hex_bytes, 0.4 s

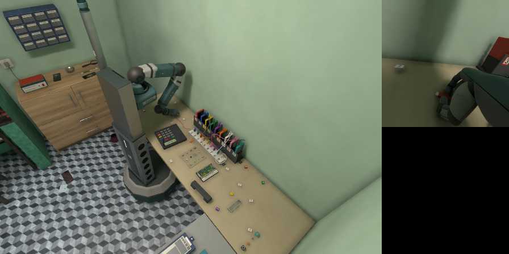R -135 1252 1335, -2 89 46, 99 -3 10, 1, tips 18 34 106, 18 58 107, 6 44 68. Base. Camera 1249, 1 73 69, 100 -1 0

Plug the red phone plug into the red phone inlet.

8108257FB701AA69FCF907FE7E18087FD821809801800829800800800
